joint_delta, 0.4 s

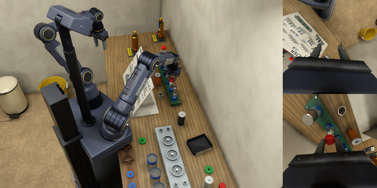R joints -28 61 -18 68 1 47 -17, 612 -9 149, 18 12 -98, -57 82 0, 33. L joints 19 -20 14 111 -15 86 16, 262 302 394, 0 0 -100, -35 94 0, 56. Torso joints 573. Base. Camera -315 -980 1416, 39 56 -73, 81 -58 -2

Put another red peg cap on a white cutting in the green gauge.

R497497500499498509503467 L500498500499500502499500 B500500500
